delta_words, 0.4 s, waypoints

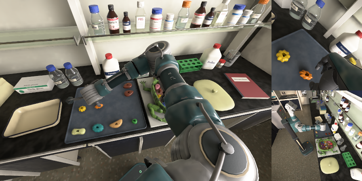R -231 542 367, 1 100 0, -30 1 95, 23, tips 15 20 124, 15 73 126, 7 43 74, -10 40 66, -21 39 59. Base. Head -38 49. Camera 601, 0 76 65, 100 0 0

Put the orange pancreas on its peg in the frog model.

R left 13 down 12 cw 2t500500500i500500500m500500500r500500499l500500500 B500500500 E501500
